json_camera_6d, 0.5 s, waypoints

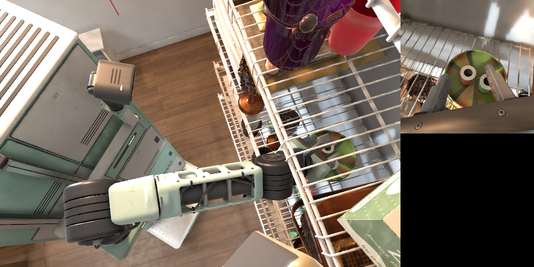R 306 37 694, 73 -21 65, 61 63 -48, 57. Camera 1124, -12 -29 -95
{"arm": {"position": [0.306, 0.037, 0.694], "rotation": [0.307, -0.752, -0.584, 0.613, 0.625, -0.483], "gripper": 0.057}}

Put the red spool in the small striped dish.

{"arm": {"position": [0.336, 0.034, 0.734], "rotation": [0.307, -0.752, -0.584, 0.612, 0.626, -0.484], "gripper": 0.057}}
